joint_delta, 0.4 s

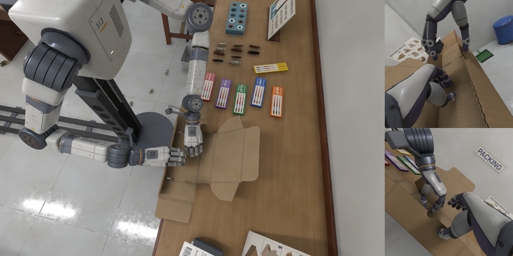R joints -39 18 18 127 58 -34 -37, 368 -291 886, 43 13 -89, 85 26 45, 74, tips 17 6 126, 21 94 126, 4 95 126, -13 95 122, -27 93 108. L joints 72 -4 -123 76 22 -10 62, 423 -224 821, 5 -24 -97, -19 95 -24, 18, tips 15 -31 124, 21 -63 125, 4 -64 125, -12 -64 122, -28 -66 109. Torso joints 783. Base. Camera 518 -500 1676, -11 41 -90, 98 20 -3

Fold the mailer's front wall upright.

R505596521522468324584509t497492499i500502500m500502500r500502500l499505498 L484500503485491505496509t500510502i500500500m500500500r500500500l500500500 B500500500
